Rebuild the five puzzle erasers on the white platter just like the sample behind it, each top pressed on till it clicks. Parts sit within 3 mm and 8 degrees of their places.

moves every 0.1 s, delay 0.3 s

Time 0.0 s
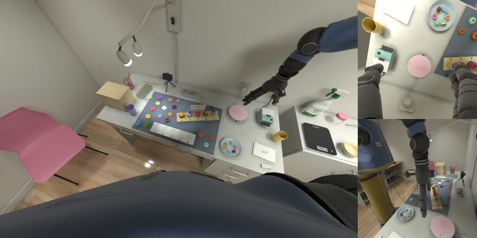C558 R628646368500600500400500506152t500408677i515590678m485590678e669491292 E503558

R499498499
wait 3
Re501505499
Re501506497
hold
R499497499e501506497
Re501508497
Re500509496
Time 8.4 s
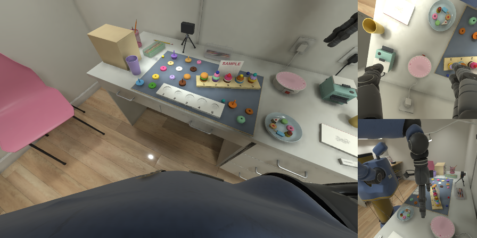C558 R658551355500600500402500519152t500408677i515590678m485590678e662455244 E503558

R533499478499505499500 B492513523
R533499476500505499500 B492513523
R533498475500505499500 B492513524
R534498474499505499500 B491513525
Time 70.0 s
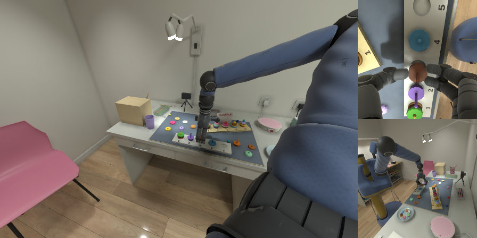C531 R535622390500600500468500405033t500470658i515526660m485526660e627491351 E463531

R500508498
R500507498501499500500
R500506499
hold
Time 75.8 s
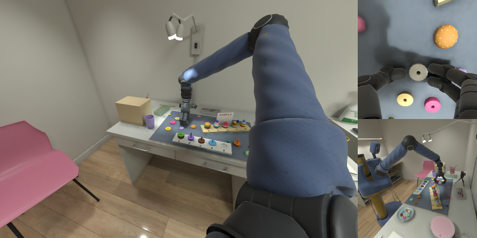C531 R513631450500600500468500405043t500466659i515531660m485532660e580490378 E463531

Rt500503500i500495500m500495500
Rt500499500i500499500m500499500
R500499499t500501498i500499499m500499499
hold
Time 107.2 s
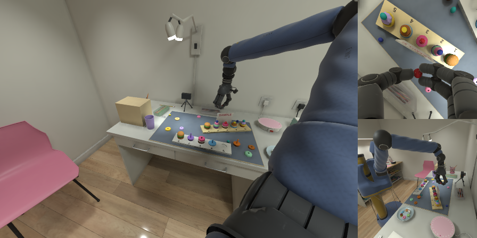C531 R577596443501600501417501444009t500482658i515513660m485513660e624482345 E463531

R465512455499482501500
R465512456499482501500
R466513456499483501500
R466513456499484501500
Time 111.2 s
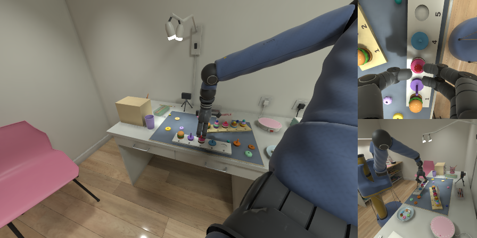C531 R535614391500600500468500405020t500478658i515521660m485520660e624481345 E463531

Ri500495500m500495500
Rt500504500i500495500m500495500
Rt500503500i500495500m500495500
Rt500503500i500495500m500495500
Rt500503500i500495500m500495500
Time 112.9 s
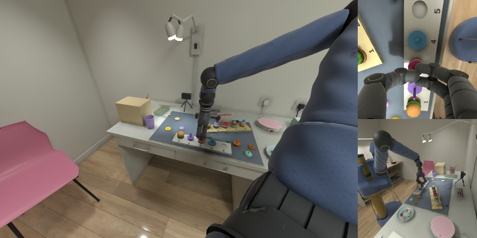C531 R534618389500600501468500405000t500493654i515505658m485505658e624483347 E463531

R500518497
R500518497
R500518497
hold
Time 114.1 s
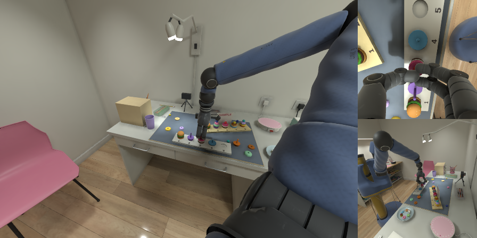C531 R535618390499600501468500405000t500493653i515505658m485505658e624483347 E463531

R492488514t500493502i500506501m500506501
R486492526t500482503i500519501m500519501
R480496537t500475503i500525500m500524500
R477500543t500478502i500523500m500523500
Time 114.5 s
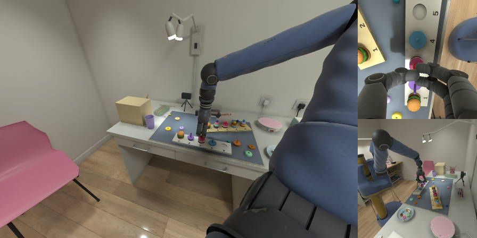C531 R534613390500600500468500405000t500493656i515505660m485505659e624480345 E463531

R476503545
R476504545
R477504545501500500500
R476504546t500500499
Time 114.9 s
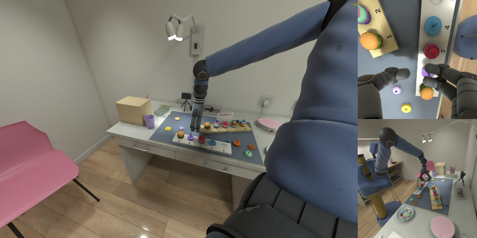C531 R527612404500600499468500405034t500470660i515527660m485526660e612477352 E463531

R476505546
R476505546
R476504546
R476504546e465516525
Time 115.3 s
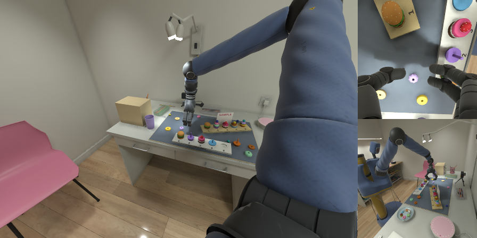C531 R516614424501600499469499405047t500464660i515533660m485533660e594477363 E463531

R476505545e469524527
R478507545e466524525
R481509538
R484508530
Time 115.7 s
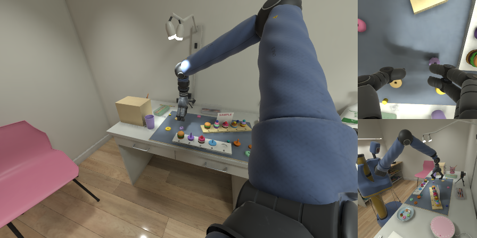C531 R506617444501600499469499405046t500465659i515534660m485533660e578480372 E463531

R490507518
R495506509
R499503503
hold
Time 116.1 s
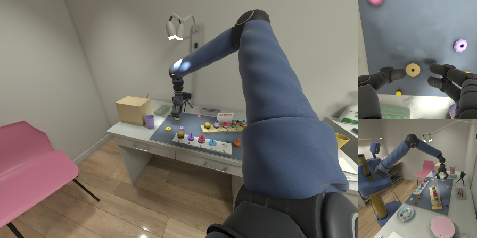C531 R498621460501600499469499405046t500465659i515534660m485533660e564488380 E463531

hold
hold
R499505499
R499512499
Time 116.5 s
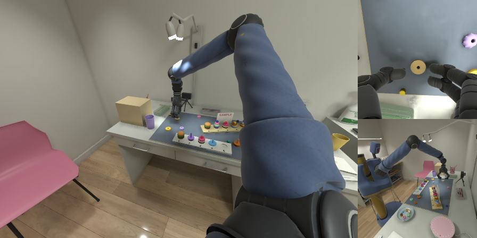C531 R497623463500600500469500405046t500465659i515534660m485533660e561489382 E463531

R500515499
R500514499
R500509498
R500505498
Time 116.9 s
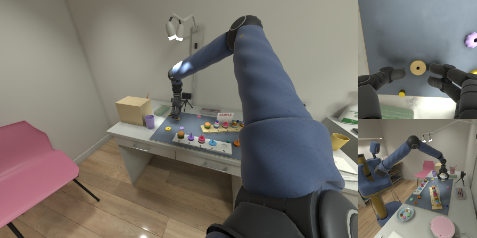C531 R496626463500600500469500405046t500465659i515534660m485533660e561491383 E463531

hold
hold
Rt500503500i500496500m500496500
Rt500504500i500495500m500495500
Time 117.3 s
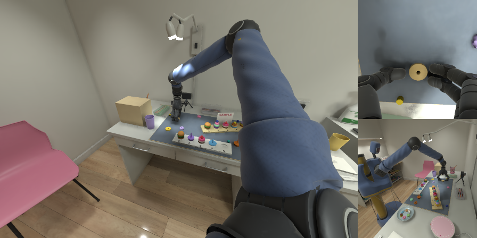C531 R496631463500600500469500405046t500465659i515534660m485533660e561493384 E463531

Ri500495500m500495500
Rt500506500i500495500m500495500
Ri500495500m500495500
Ri500495500m500495500
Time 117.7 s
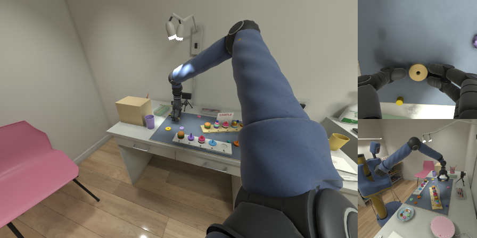C531 R496631463500600500469500405042t500467659i515531660m485531660e561493384 E463531

Rt500503500i500495500m500495500
Rt500499499i500499499m500499499
R500499499t500501498i500499499m500499499
hold
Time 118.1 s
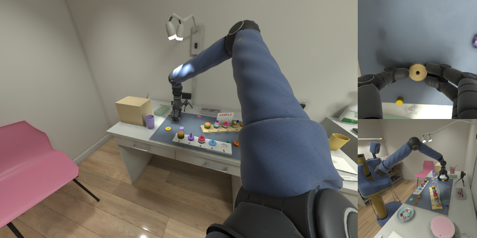C531 R496631463500600500469500405032t500472659i515526661m485526660e561493384 E463531

Rt500503499i500497499m500497499
R500494499
R500489498
R501480496
R504474491
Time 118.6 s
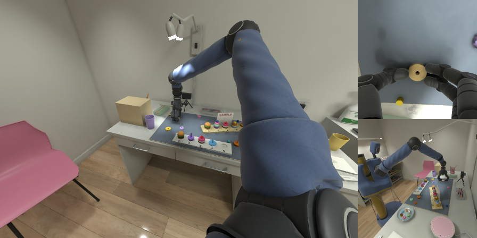C531 R496631463500600500469500405032t500471658i515525660m485525660e561493384 E463531

R512469481
R520471470
R526477462
R529485458
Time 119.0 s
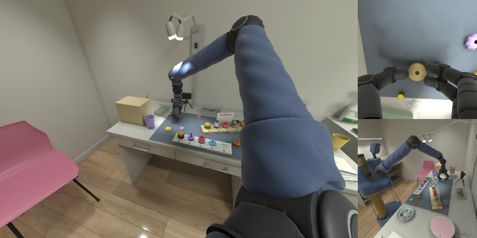C531 R497625461500600500469500405031t500471659i515525660m485525660e563489381 E463531

R530491455
R530493455e546501483
R530494454e546504482
R531495454e544504480
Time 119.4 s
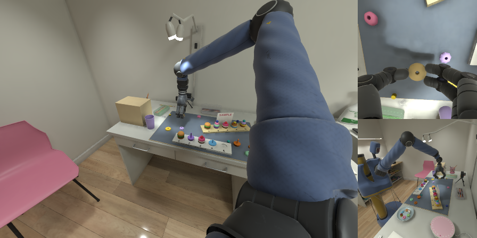C531 R507616447500600501469501405031t500471659i515525660m485525660e580482373 E463531

R531495454
R531494455
R530494455
R529495456
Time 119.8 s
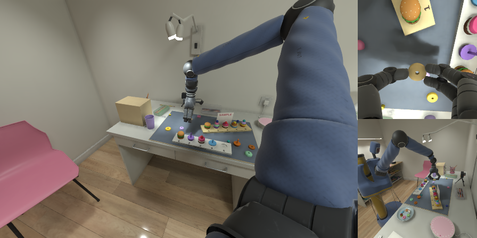C531 R520613429500600501469501405031t500471659i515525660m485525660e600482364 E463531

R527496458
R527496460
R526497461e529502474
R526500461e517482467
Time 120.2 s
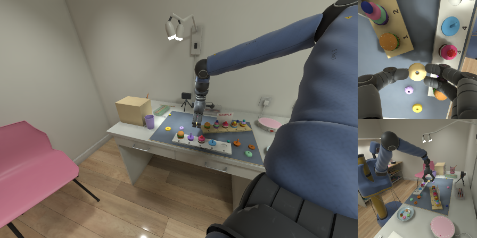C531 R533611411499600501468501405031t500471659i515525660m485525660e619485353 E463531

R525503463e514482468
R521507469e517497477
R514511478e515508489
R507512489
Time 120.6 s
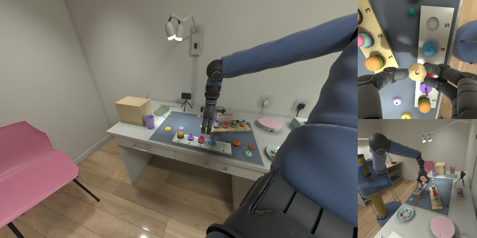C531 R544611394499600501468501405031t500471659i515525660m485525660e631485340 E463531

R502508495
hold
hold
R500498499
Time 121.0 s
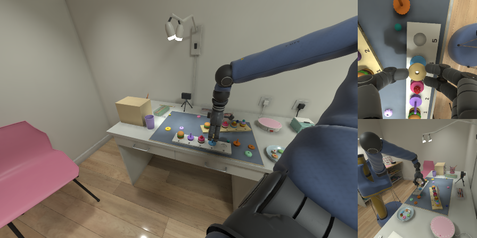C531 R550615385500600501468500405031t500471659i515525660m485525660e637484334 E463531

hold
hold
hold
R499499499
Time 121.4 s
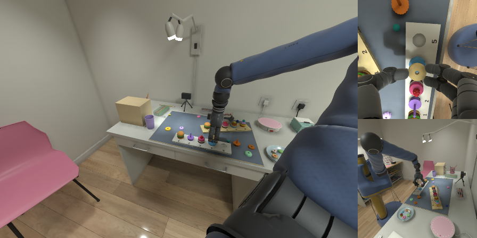C531 R551616385500600500468500405031t500471659i515525660m485525660e637485334 E463531

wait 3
R500500498
R501502498
R501504498
R500505499
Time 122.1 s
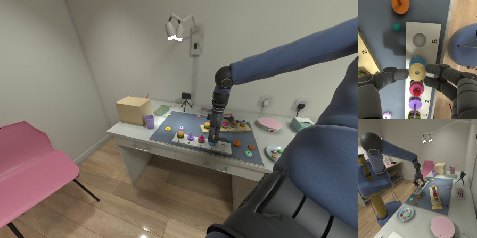C531 R551617385500600500468500405031t500471659i515525660m485525660e637485335 E463531

R499508499
R499511499
R500512499
R500511499
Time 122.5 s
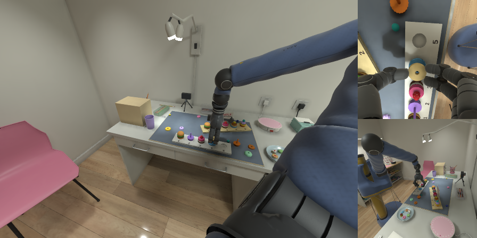C531 R551619385500600500468500405031t500471659i515525660m485525660e637486335 E463531

R500506498
R500502498
hold
hold
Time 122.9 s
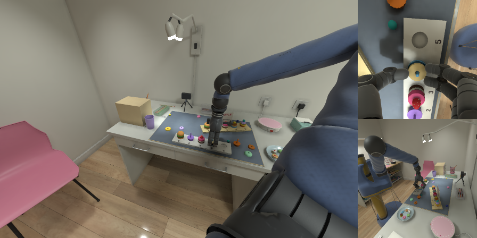C531 R551625385500600500468500405031t500471659i515525660m485525660e637489338 E463531

Rt500502499i500498499m500498499
Rt500501500i500499500m500499500
Rt500499500i500501500m500501500
Rt500498500i500502500m500502500
Rt500496500i500504500m500504500
Ri500506500m500506500
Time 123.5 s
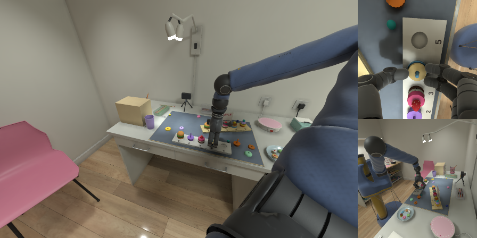C531 R551625385500600500468500405031t500471659i515525660m485525660e637490339 E463531

hold
hold
hold
hold
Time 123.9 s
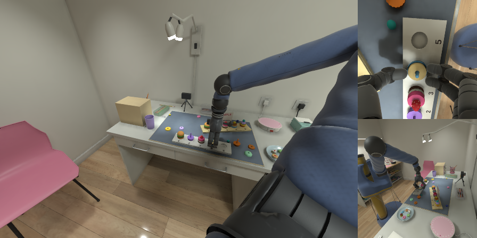C531 R551625385500600500468500405039t500467659i515529660m485529660e637490339 E463531

R499497499
R500493499
R502487499t500499500i500501500m500501500
R512482499
R524481499
R538484499i500501500m500501500e518489464
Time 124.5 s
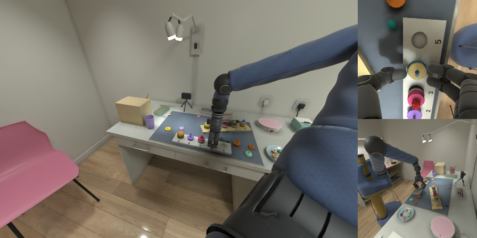C531 R551624385500600500468500405042t500467659i515531660m485531660e637489338 E463531

R547488499e518488460
R552492499e517489459
R552495499
R545497499
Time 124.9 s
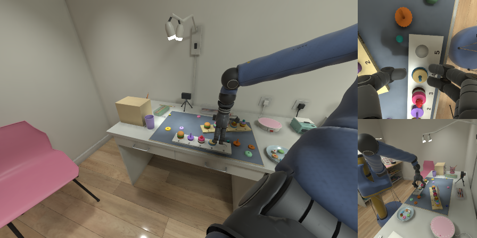C531 R561618385500600500468500405043t500466659i515532660m485532660e642485327 E463531

R535500499
R523503500
R513504499
R505502499
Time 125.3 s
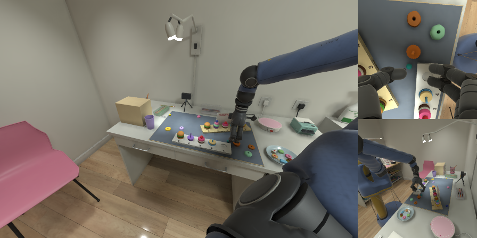C531 R582616385499600500468500405044t500466659i515532660m485533660e648481311 E463531

hold
hold
R501505500
R502511501
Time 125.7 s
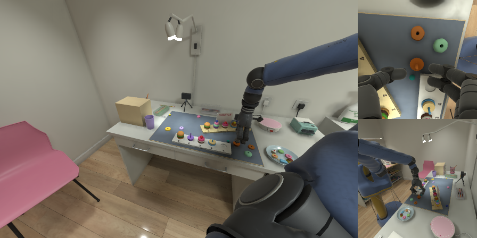C531 R589617385500600500468500405044t500466659i515532660m485533660e649481308 E463531

R501517501
R500519500
R500518499
R500514499
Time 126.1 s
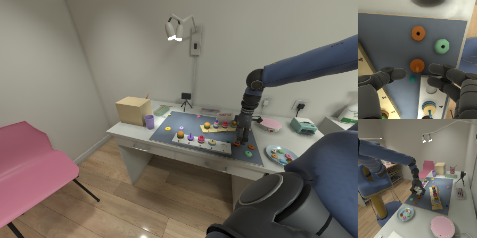C531 R589620386500600500468500405044t500466659i515532660m485533660e650482309 E463531

R499509499
R499505499
hold
hold
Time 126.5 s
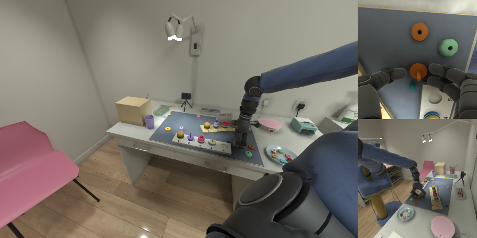C531 R590628386500600500468500405044t500466659i515532660m485533660e651486313 E463531

Rt500506500i500496500m500496500
Ri500495500m500495500
Ri500495500m500495500
Rt500503500i500495500m500495500
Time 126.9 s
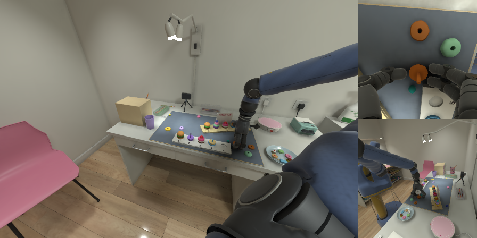C531 R589630386500600500468500405044t500466659i515532660m485533660e651487314 E463531

Rt500498500i500499500m500495500
Rm500495500
Rt500499499i500499499m500500499
R500499499t500502499i500498499m500500499
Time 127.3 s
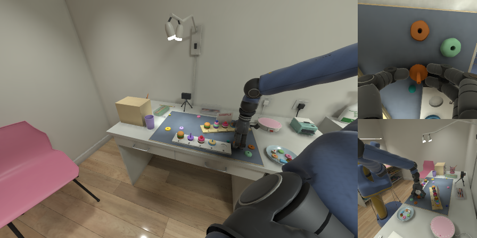C531 R589630386500600500468500405034t500472659i515528660m485527660e651487314 E463531

R500498499
R500494499i500498500m500499500
R499489499
R493482497i500498500
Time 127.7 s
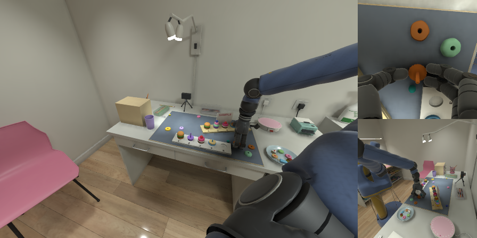C531 R589630386500600500468500405034t500470658i515527660m485525660e651487314 E463531

R485478494t500501500m500499500
R470480490t500503500i500497500m500497500
R459486488t500505500i500495500m500495500
R459493489
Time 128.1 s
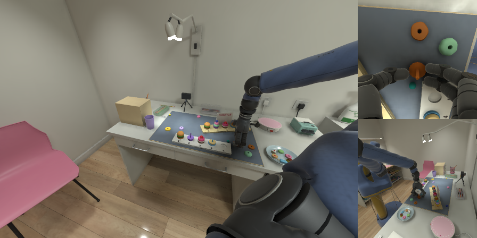C531 R588626386500600500468500405031t500472658i515525660m485525660e650485312 E463531

R466498490t500504500i500495500m500495500
R477501492t500503500i500495500m500495500
R489501496t500503500i500495500m500495500
Rt500503500i500495500m500495500
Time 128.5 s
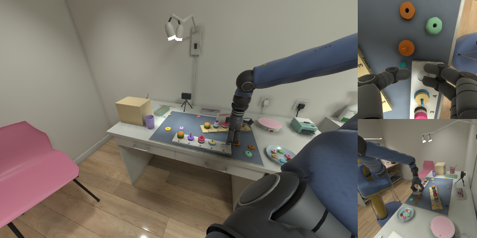C531 R574620382501600500468501405023t500476658i515521660m485521660e648485317 E463531

Rt500504500i500495500m500495500
Rt500504500i500495500m500495500
Rt500504500i500495500m500495500
Rt500504500i500495500m500495500
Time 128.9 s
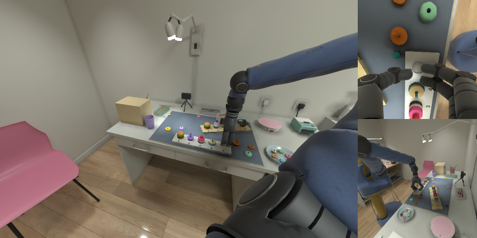C531 R568621380501600500468500405014t500479658i515515660m485515660e647487321 E463531

Rt500504500i500495500m500496500
Rt500501500i500503500m500504500
R500495499t500496500i500510500m500510500
R501491499t500501500i500504500m500504500
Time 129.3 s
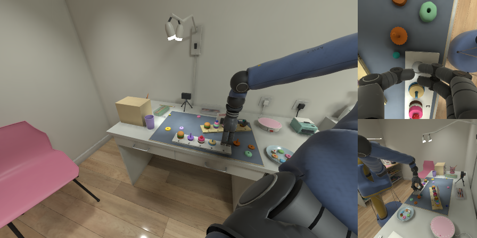C531 R568621380500600500468500405003t500484658i515510660m485510660e647487321 E463531

R508487501t500493500i500509500m500509500
R517486504t500486502i500515500m500514500
R528489507t500482501i500518500m500518500
R536494509m500513500
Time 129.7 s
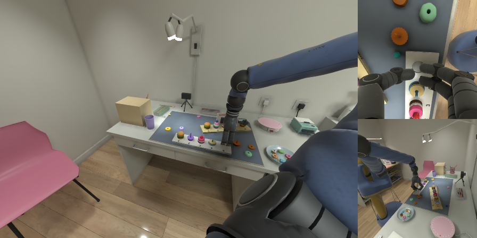C531 R568619380500600500468500405009t500483659i515515660m485515660e647486320 E463531

R536499508
R531501508t500498499
R521502506
R512503503
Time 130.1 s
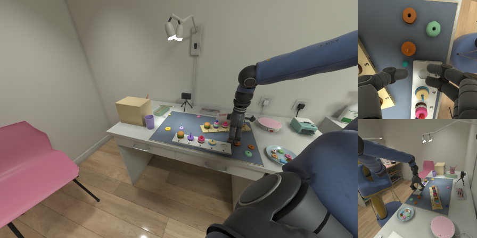C531 R579615383500600500468500405040t500468660i515530660m485530660e649483312 E463531

R505503500
hold
hold
R500498499
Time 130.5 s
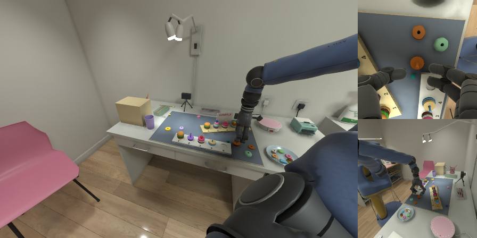C531 R589617386500600500468500405044t500466659i515532660m485532660e650482308 E463531

hold
hold
R500505499
R501512499
R501518499
